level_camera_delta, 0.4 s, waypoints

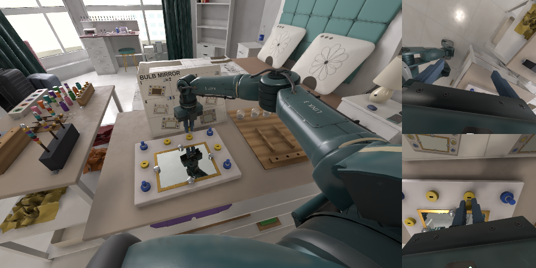R -54 442 524, -3 100 1, 86 3 51, 13. L -413 242 28, 0 100 1, -50 -1 86, 110. Base. Head -26 42. Camera 1328, 0 67 74, 100 0 0

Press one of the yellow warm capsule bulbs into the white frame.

R501521500500500500487 L500500500500500500500 B500500500
